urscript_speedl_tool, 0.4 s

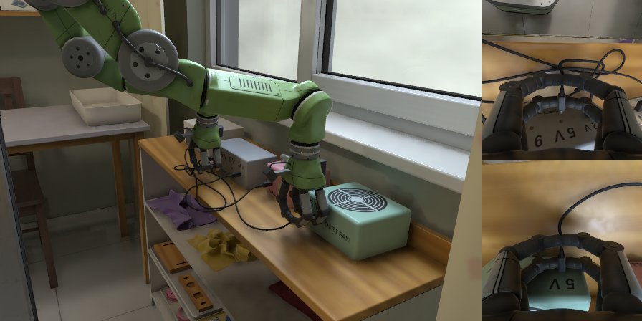R 130 406 770, 0 100 0, -45 0 89, 0, tips 18 -6 129, 18 5 130, -18 11 130, -18 -12 129. L -104 405 1087, -11 97 24, -48 -26 84, 0, tips 18 6 130, 18 -5 129, -18 -11 130, -18 12 129. Base. Camera 436, 0 33 94, 100 -1 0

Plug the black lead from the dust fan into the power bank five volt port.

speedl(in_tool([0.027, -0.002, 0.006, 0.00, 0.00, 0.00]), a=5) # right
rq_move(255) # right
set_thumb([-0.001, -0.007, 0.006]) # right
set_index([0.000, 0.008, 0.007]) # right
set_middle([0.000, 0.005, 0.007]) # right
set_ring([0.000, -0.006, 0.009]) # right
speedl(in_tool([-0.002, -0.001, 0.001, 0.00, 0.00, 0.00]), a=5) # left
rq_move(255) # left
set_thumb([0.000, 0.000, 0.000]) # left
set_index([0.000, 0.000, 0.000]) # left
set_middle([0.000, 0.000, 0.000]) # left
set_ring([0.000, 0.000, 0.000]) # left
set_base([0.000, 0.000, 0.002])
